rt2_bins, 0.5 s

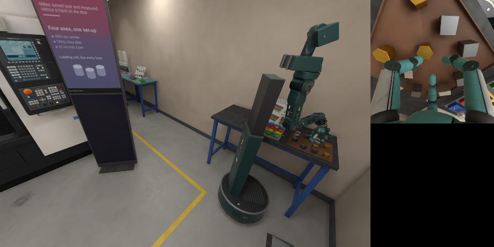R 454 122 73, -1 0 -100, -94 34 1, 47, tips 0 -32 153, 28 16 152, -28 16 152. Base. Camera -509 -1096 775, -17 85 -50, 97 22 4

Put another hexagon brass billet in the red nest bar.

0 141 115 126 127 128 124 173 128 128 128 128 128 128 128 128 128 128 128 128
